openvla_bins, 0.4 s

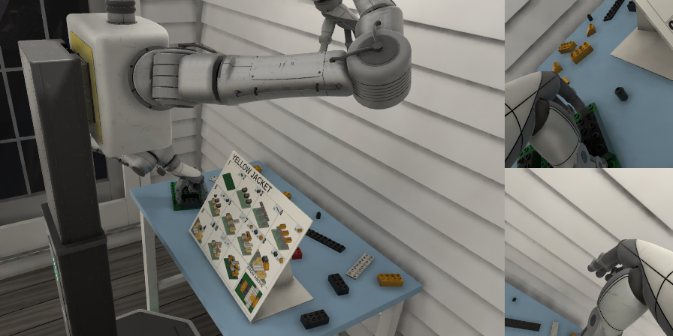R 209 -269 1080, -6 89 46, 85 -20 49, 104, tips 9 -10 133, 25 112 135, 7 113 135, -11 113 131. L -209 115 1509, -5 89 46, -97 7 -24, 40, tips 12 -11 134, 16 -85 135, 7 -49 68, -11 -46 60. Base. Camera 1572, 6 -89 -46

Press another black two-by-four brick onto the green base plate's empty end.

128 128 128 128 128 128 255 128 128 128 128 128 128 128 128 128 128 128 128 129 116 122 128 128 128 106 127 135 128 128 121 128 128 128 128 128 128 128 128 128 128
